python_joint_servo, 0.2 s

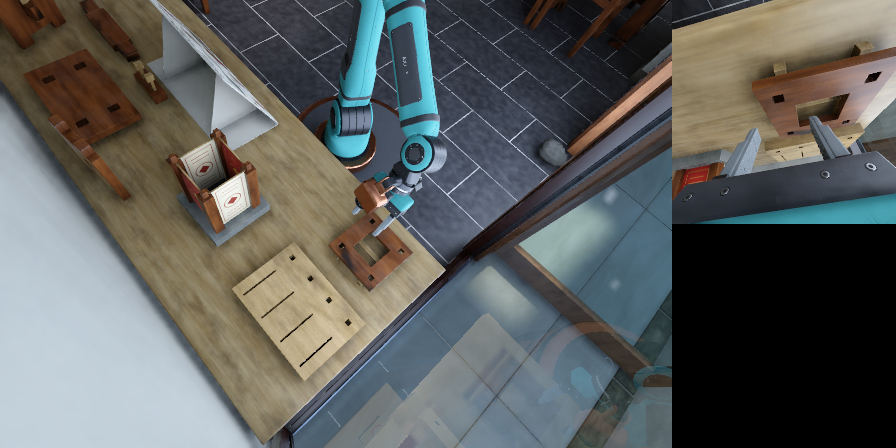R joints -82 -11 125 -40 53 81, 247 497 62, 54 22 -81, -37 93 0, 68. Camera 561 812 919, -25 -35 -90, -93 34 12
arm.servo_j([-1.428, -0.187, 2.190, -0.695, 0.917, 1.421])
arm.gripper.move(0.068)

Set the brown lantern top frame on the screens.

arm.servo_j([-1.413, -0.173, 2.198, -0.704, 0.891, 1.426])
